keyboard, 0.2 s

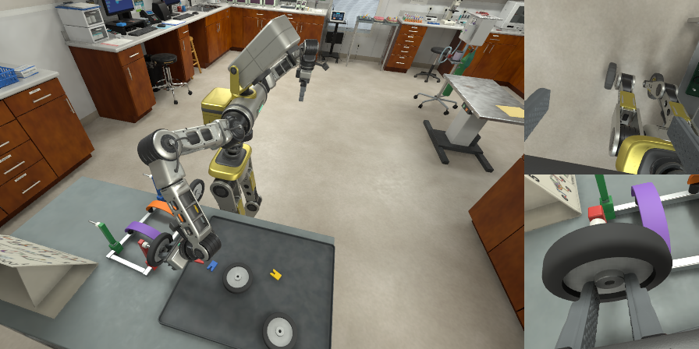R -278 727 411, -75 61 26, 33 0 95, 25. L 222 496 1143, 0 100 0, -23 0 -97, 110. Base. Camera 883, 3 67 74, 100 -5 0

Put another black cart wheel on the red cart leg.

R> a7 r1 w3 x25
